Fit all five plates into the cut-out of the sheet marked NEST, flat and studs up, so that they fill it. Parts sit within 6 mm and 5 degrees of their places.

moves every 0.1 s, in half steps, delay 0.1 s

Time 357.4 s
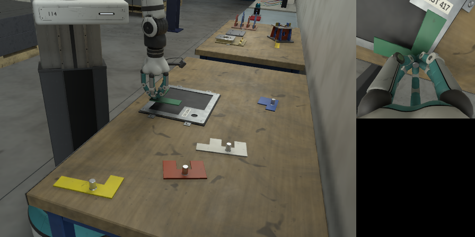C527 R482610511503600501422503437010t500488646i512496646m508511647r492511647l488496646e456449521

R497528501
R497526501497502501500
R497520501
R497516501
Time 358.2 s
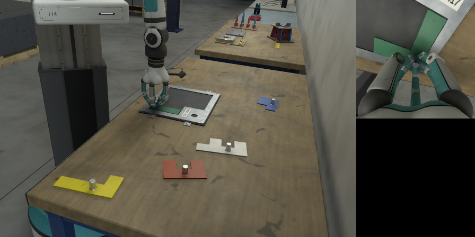C527 R482619511501600499421500439010t500488646i512496646m508511647r492511647l488496646e462457520

R497502501t500499500i501500500m500500501r500500501l499500500
R497504501m500501500r500501500
Rt500499499m500500499r500500499
R497502501i500500499m500500499r500500499l500500499
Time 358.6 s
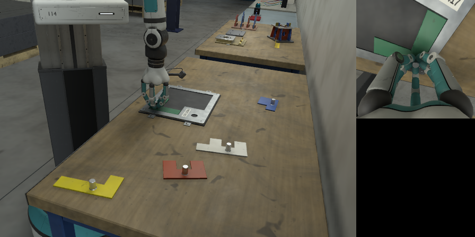C527 R482620511501600499421500439015t500485647i515496647m510513648r491513648l486496646e462457520

R496498501t500497500i502499500m501502499r499502499l498499500
Rt500493500i506498500m504506499r496505499l493498500
Rt500490500i510497500m506508499r494508499l490496500
Rt500493500i507497500m504506500r496506500l493497500
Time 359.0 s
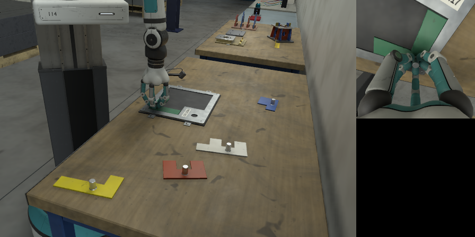C527 R482620511501600499421500438022t500481646i517495646m511515647r489515646l483495646e462457520

Ri504498500l496499500
R497496501r500501500
R497486501
R497472501
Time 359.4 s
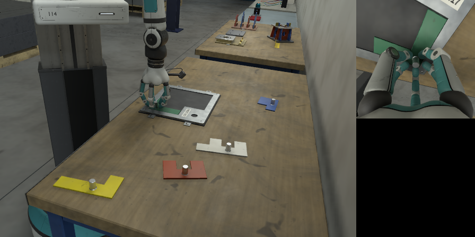C527 R482619511501600499421500438033t500476646i523492646m515520647r486520646l477493646e462457520

R498454499
R501442496
R503442484500502500500
R507450466500504500500
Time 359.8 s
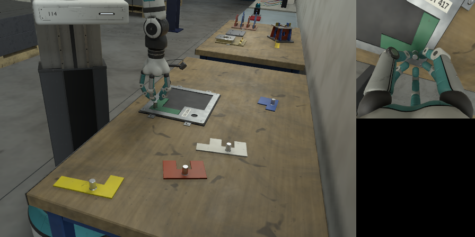C527 R483608509501600499421500439033t500476646i523492646m515520647r486520646l477493646e455448522

R513466441500508500500
R519482422500510500500
R521494408500510500500
R522498400500512500500
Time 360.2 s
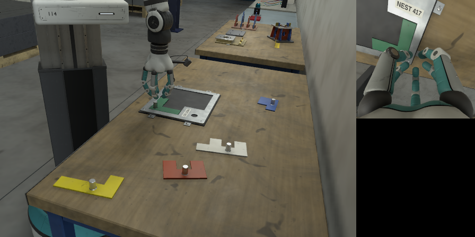C527 R487603493501600499417500444033t500476646i523492646m515520647r486520646l477493646e451447515

R523498398500514500500
R525498399500512500500
R525498399500512500500
R522498400500512500500
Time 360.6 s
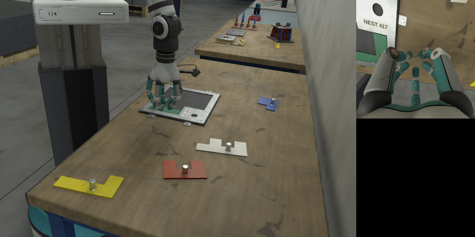C527 R491603474501600500413501451033t500476646i523492646m515520647r486520646l477493646e450452507

R522498400498512499500
R525500399498512499500
R525504399500512500500
R522508400500512500500
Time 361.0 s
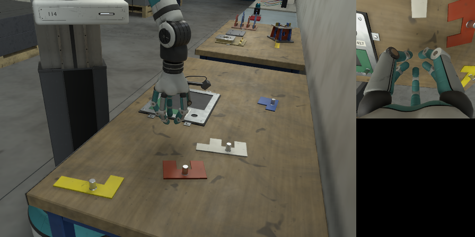C527 R498604448500600501408501461033t500476646i523492646m515520647r486520646l477493646e450464495

R522510400498512499500
R524512401498512499500
R523516402498512499500
R521516408498512499500
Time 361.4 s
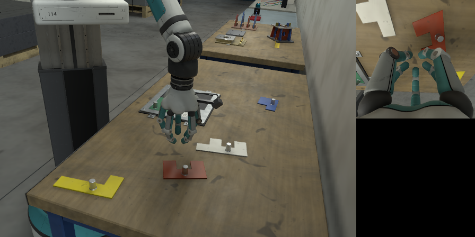C527 R503607426500600500405500469033t500476646i523492646m515520647r486520646l477493646e451480486

R516514425498510499500
R514512446498506499500
R508508469
R502504486498502499500
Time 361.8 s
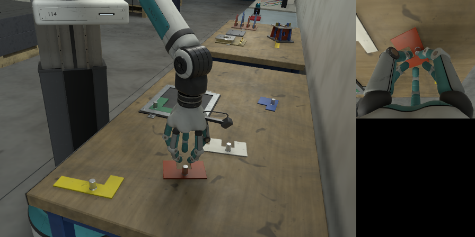C527 R506611414500600500403500474033t500476646i523492646m515520647r486520646l477493646e451495482

hold
R498498499
hold
hold
